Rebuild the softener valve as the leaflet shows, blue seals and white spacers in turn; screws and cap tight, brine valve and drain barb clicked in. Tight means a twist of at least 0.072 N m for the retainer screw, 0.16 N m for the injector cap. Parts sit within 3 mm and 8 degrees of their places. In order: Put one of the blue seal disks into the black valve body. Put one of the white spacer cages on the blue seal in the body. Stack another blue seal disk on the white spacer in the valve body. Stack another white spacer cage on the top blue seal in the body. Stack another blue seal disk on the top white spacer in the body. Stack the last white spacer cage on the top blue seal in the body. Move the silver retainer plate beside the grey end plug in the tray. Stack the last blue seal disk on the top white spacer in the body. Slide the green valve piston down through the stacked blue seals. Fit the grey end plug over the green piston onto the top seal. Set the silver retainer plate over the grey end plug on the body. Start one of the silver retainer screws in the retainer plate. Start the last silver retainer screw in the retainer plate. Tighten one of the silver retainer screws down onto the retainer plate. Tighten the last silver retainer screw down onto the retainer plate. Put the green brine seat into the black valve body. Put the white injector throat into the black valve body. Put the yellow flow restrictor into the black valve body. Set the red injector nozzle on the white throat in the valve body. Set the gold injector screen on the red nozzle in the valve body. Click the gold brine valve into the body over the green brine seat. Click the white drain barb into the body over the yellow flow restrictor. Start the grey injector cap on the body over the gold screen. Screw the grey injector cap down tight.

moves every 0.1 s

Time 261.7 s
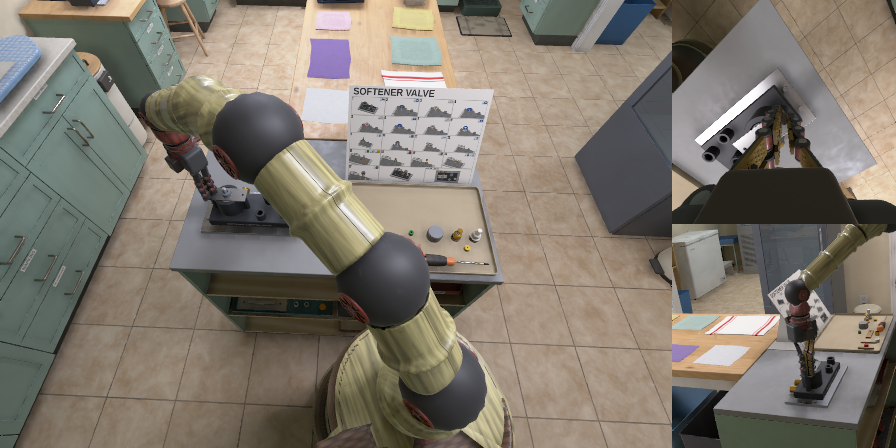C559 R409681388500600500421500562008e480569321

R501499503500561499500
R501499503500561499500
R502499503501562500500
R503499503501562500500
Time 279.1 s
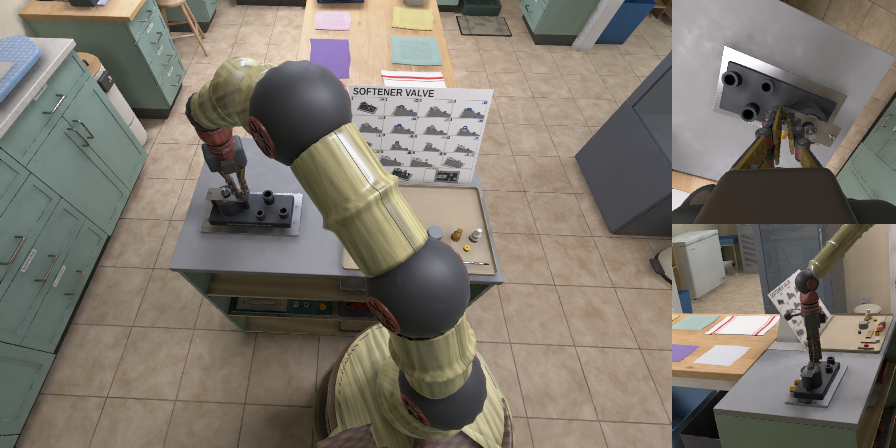C559 R434680386500600500407500464008e493557318

hold
R502500499
R502501499
R501501499500503499500
R501500499500517499500
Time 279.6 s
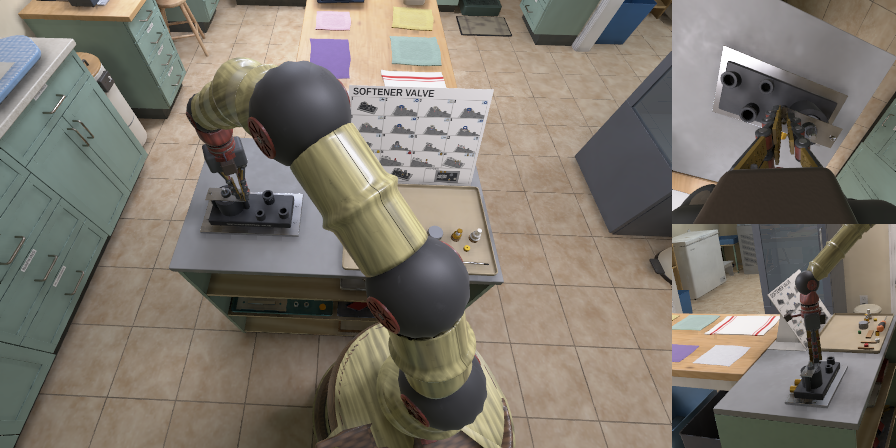C559 R434681386500600500406500465008e493558318

R500499499501535500500
R499499499501549500500
R499499500500557500500
R499499501500560500500
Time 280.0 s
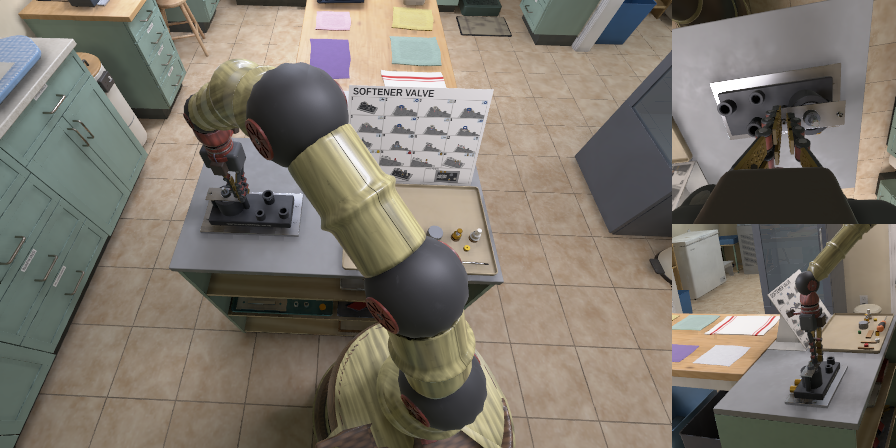C559 R433681386500600500403500524008e492558318

R499499501500561500500
R499499502500561500500
R500499502500561500500
R501499502500561500500
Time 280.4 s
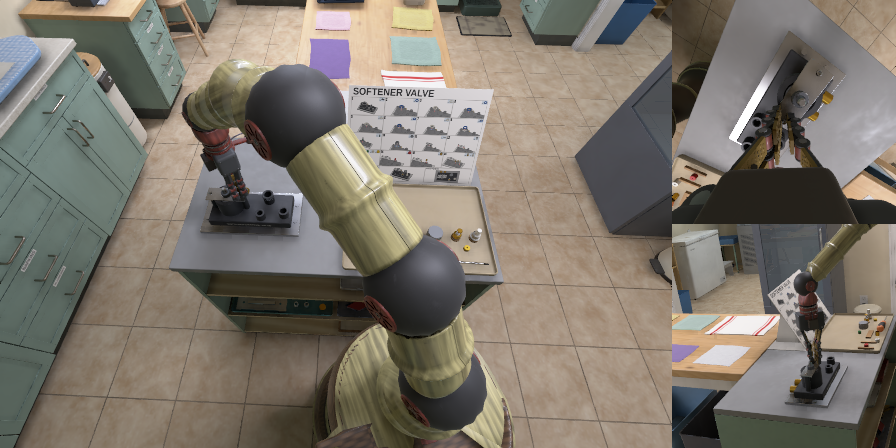C559 R431681387500600500454500589008e492559319

R501499503500561500500
R502499503500561500500
R503499502501560500500
R503499502501560499500
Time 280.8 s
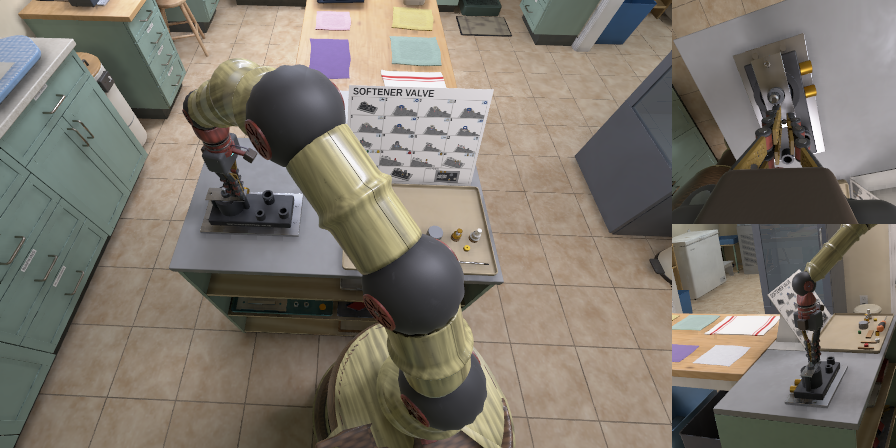C559 R431681389500600500536500593008e492559320

R504499502500561499500
R504499501500561500500
R505499501501561500500
R505499500501561500500
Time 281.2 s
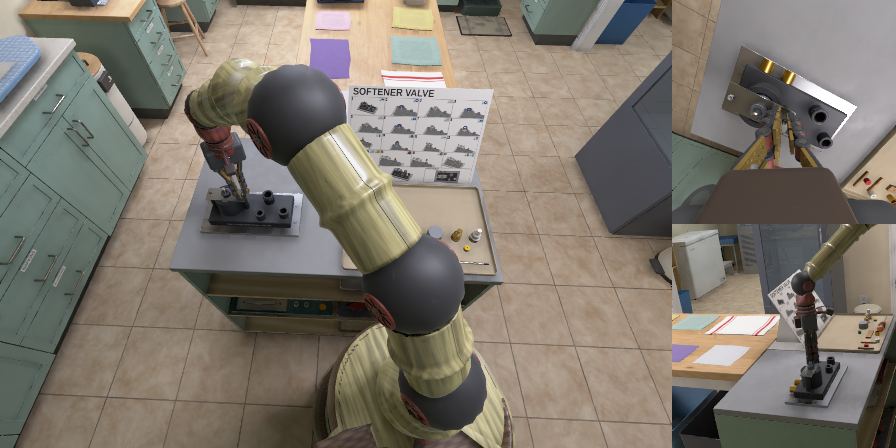C559 R432681389500600500594500535008e492560320

R505499499500561500500
R505499499500560500500
R505499498500560500500
R504499497500561500500
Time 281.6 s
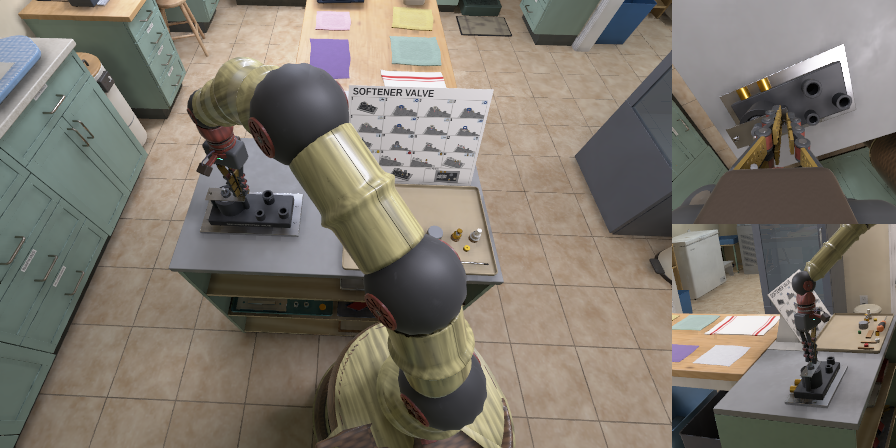C559 R434681389500600500589500454008e493559320

R504499497500561500500
R503499496500561499500
R503499496500560499500
R502499496500560500500
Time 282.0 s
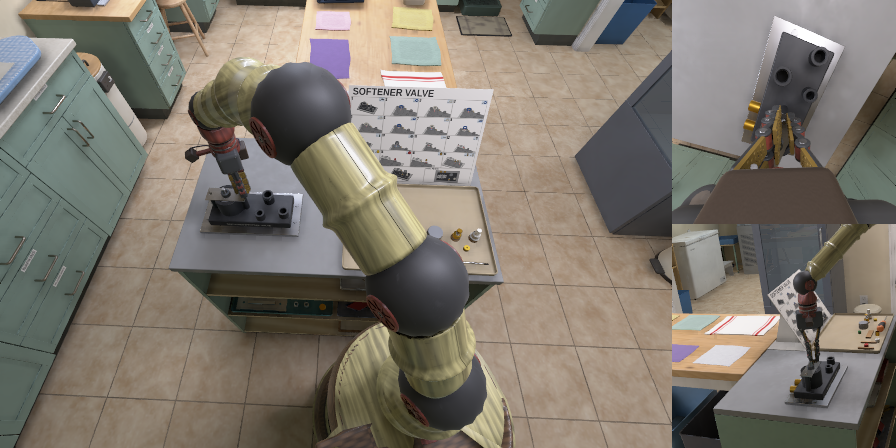C559 R434681388500600500524500403008e493559319

R501499496500560500500
R501498496500555500500
R501498497500547499500
R501498498500529500500
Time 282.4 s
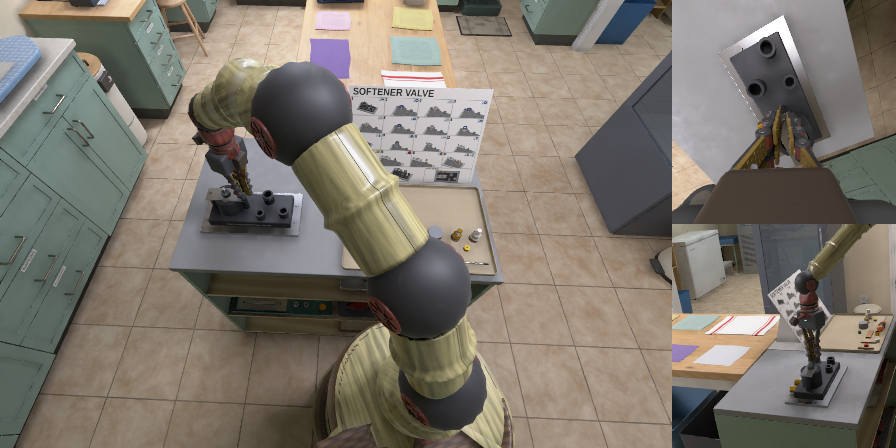C559 R434681387500600500451500413008e493558319

hold
hold
hold
R502498499500500500507
hold
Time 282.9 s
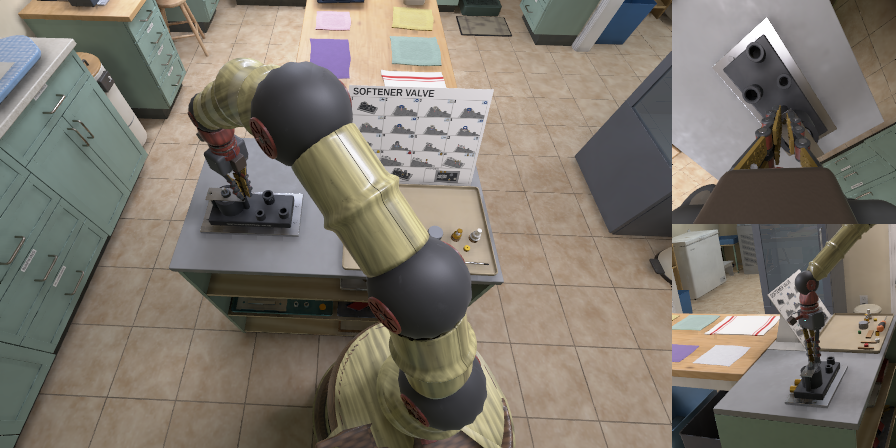C559 R434681387500600500442500419008e493558319

hold
hold
hold
hold
hold
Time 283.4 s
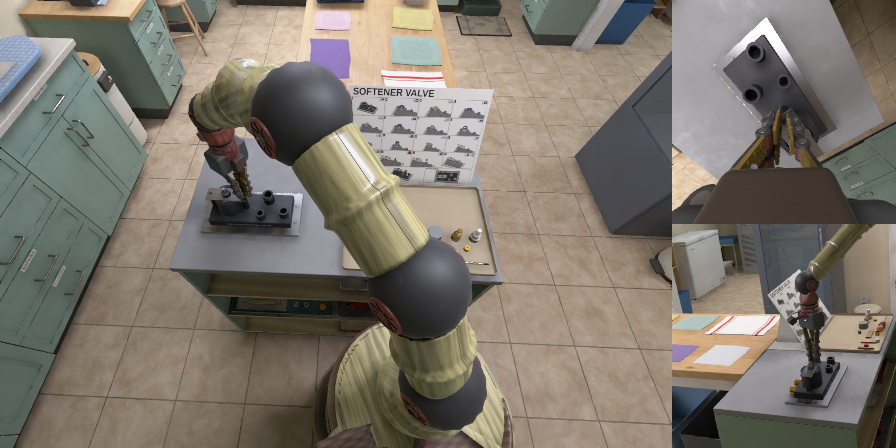C559 R434681387500600500442500419008e494558318

hold
R501498500
hold
R500498500500487500500
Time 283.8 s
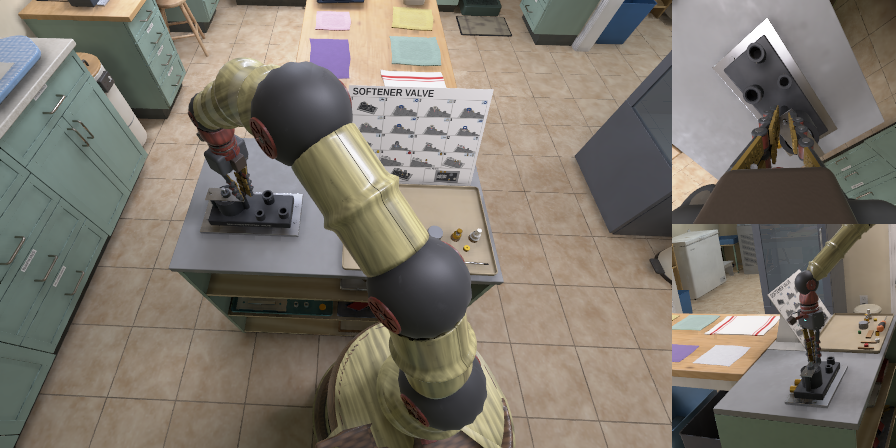C559 R434681387500600500442500419015e493558319

R500497501500464500500
R500496502500447500500
R499497502500440500500
R499498501500439501500
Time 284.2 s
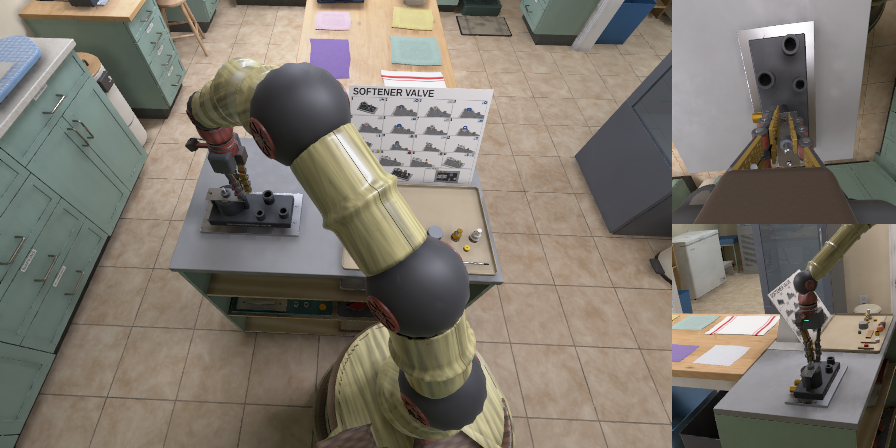C559 R434681388500600500489500401015e493559319

R500498500500439501500
R501498500500440501500
R501498500500439500500
R500498500500439500500
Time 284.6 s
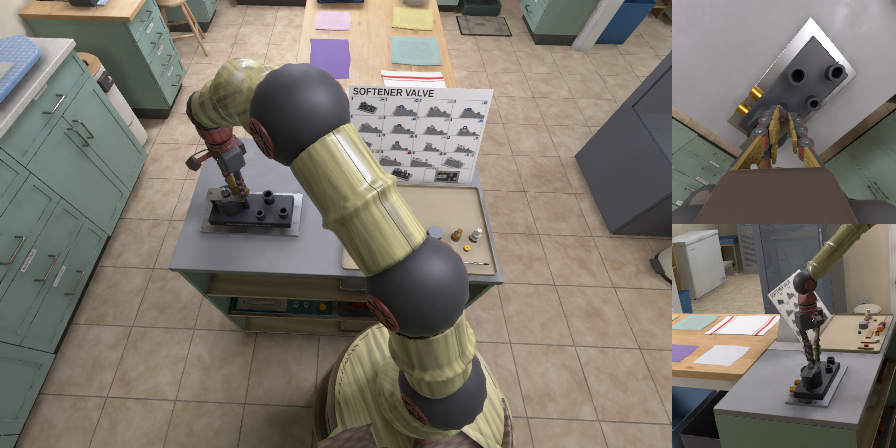C559 R433681388500600500575500434015e493559319

R500498500500439500500
R500498499500439500500
R501498499500439500500
R501498499500439500500
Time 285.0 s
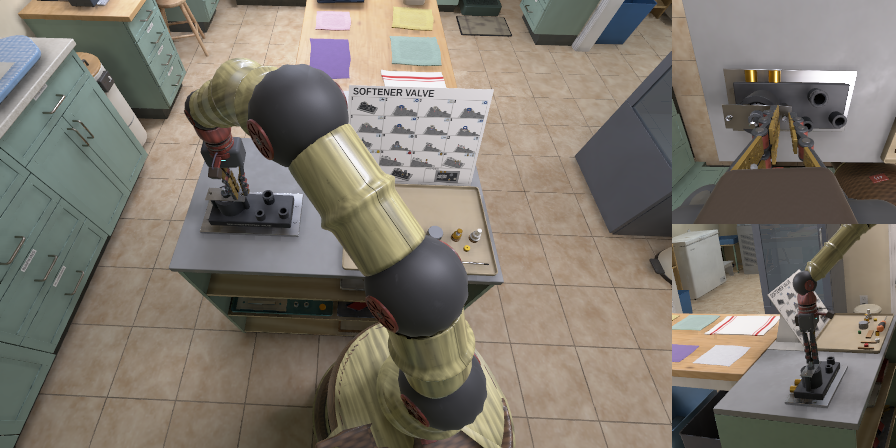C559 R433681388500600500599500513015e492559319

R501498499500440500500
R500498498499440500500
R501498498499439500500
R501498498500439501500
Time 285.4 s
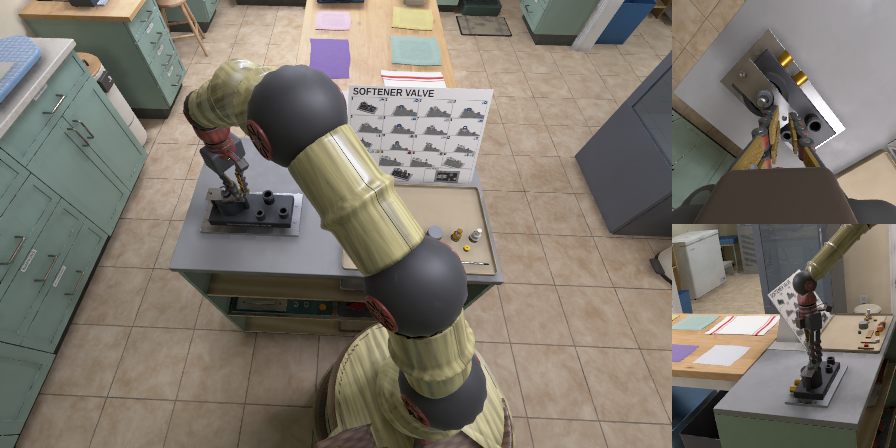C559 R432681388501600500557500582015e492559319

R501498499500439501500
R502498498500439500500
R502498498500439500500
R502499498500439500500
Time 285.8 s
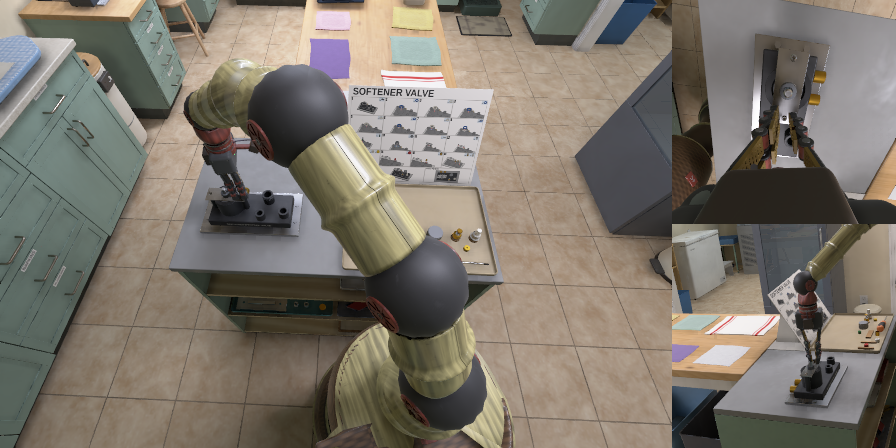C559 R433681388500600500476500597015e492559319

R502498499500440500500
R502498498500440500500
R502498497500439501500
R502498496500439501500
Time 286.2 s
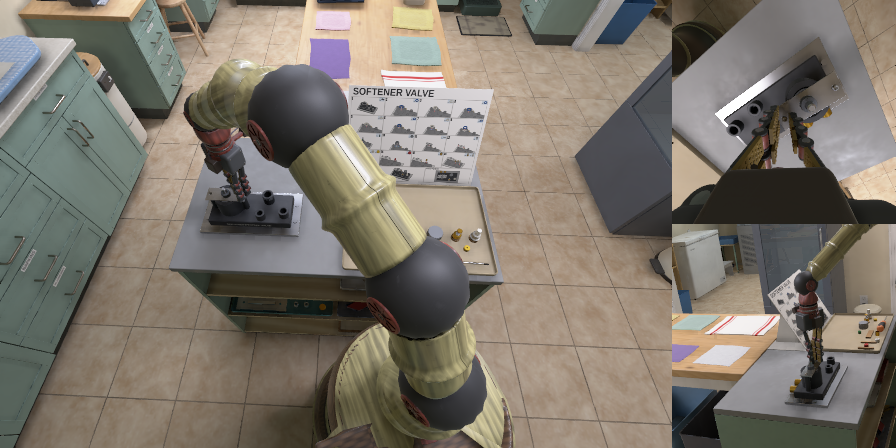C559 R433681387500600500417500556015e492559318

R503498497500439500500
R503499497500452500500
R502500498500474500500
R502499499
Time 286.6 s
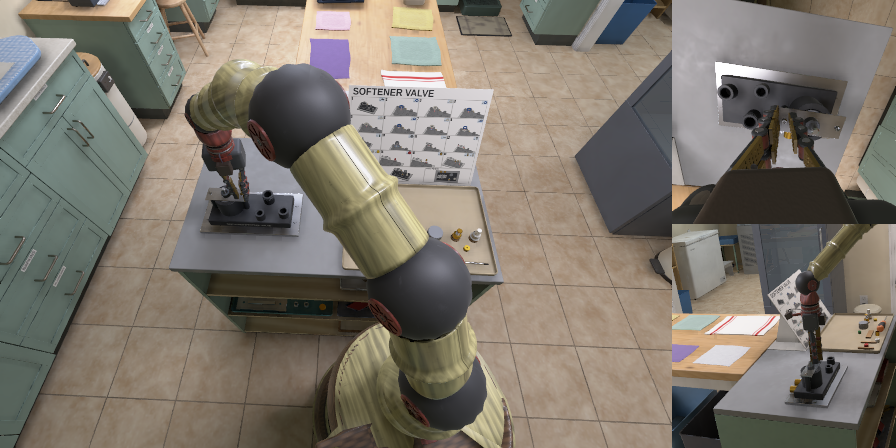C559 R433681386500600500401500485015e493558318

hold
hold
R501498499500500500493
hold
hold
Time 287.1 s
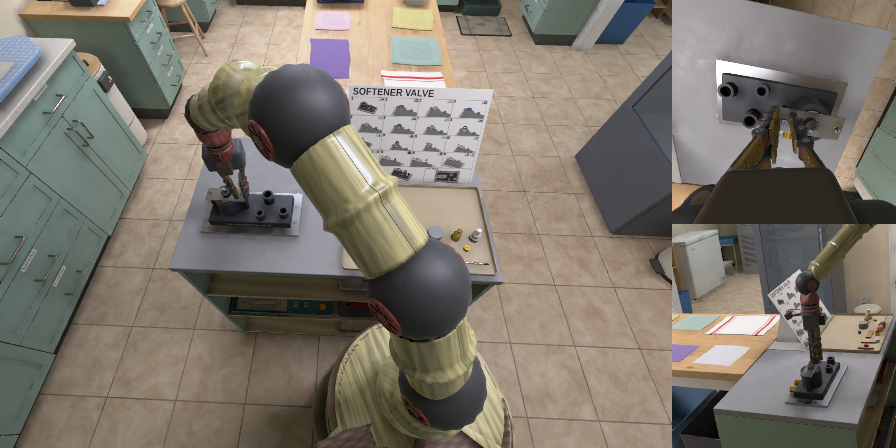C559 R433681386500600500401500483015e493558318

hold
hold
hold
hold
hold
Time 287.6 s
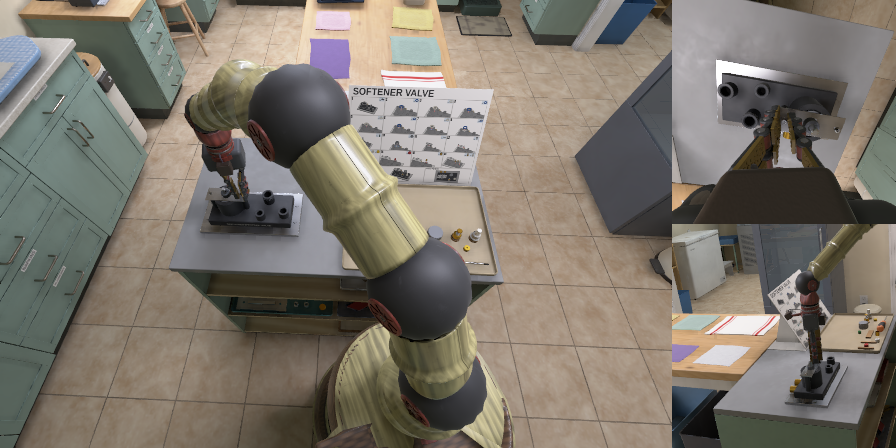C559 R433681386500600500401500483009e493558318

hold
hold
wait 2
R501498500500524500500
R499498500500547500500
